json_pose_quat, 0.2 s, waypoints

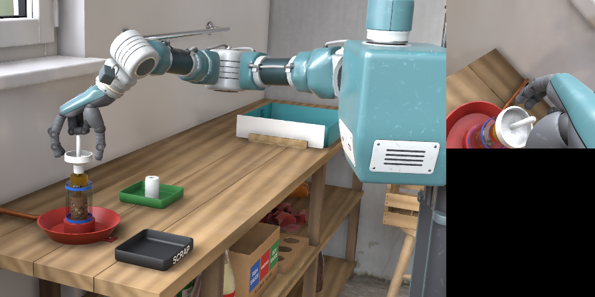R 603 -121 171, 1 0 -100, 99 -14 1, 65, tips 15 7 125, 24 87 126, 6 87 125, -10 40 66, -22 39 60. Base. Camera 306 1106 502, 1 -97 -25, -100 -2 4
{"arm": {"position": [0.603, -0.121, 0.171], "rotation": [0.004, 0.756, 0.655, 0.002], "gripper": 0.065, "thumb": [0.015, 0.007, 0.125], "index": [0.024, 0.087, 0.126], "middle": [0.006, 0.087, 0.125], "ring": [-0.010, 0.040, 0.066], "little": [-0.022, 0.039, 0.060]}, "base": [0.000, 0.000, 0.000]}

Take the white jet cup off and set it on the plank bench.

{"arm": {"position": [0.603, -0.121, 0.164], "rotation": [0.006, 0.750, 0.662, 0.002], "gripper": 0.045, "thumb": [0.015, 0.018, 0.125], "index": [0.024, 0.077, 0.126], "middle": [0.006, 0.075, 0.125], "little": [-0.021, 0.039, 0.060]}}
